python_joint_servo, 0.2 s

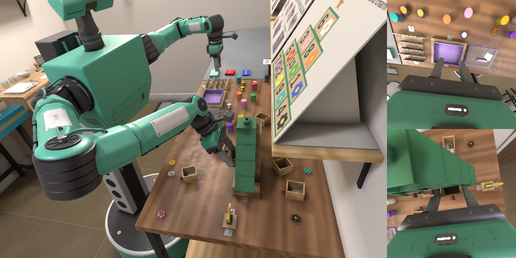R joints 100 35 -108 118 -119 68 -98, 581 -89 147, 50 9 -86, 18 -98 0, 57. L joints 115 98 -102 134 96 -101 46, 345 448 211, 0 1 -100, 15 -99 -1, 40. Torso joints 607. Base. Camera 781 -629 697, -41 69 -59, 90 41 -14
right.servo_j([1.745, 0.607, -1.878, 2.064, -2.085, 1.191, -1.715])
right.gripper.move(0.057)
left.servo_j([1.999, 1.706, -1.783, 2.339, 1.670, -1.762, 0.802])
left.gripper.move(0.040)
torso.move(0.607)
base.move(0.000, 0.000, 0.000)

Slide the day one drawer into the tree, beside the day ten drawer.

right.servo_j([1.744, 0.609, -1.879, 2.072, -2.090, 1.194, -1.710])
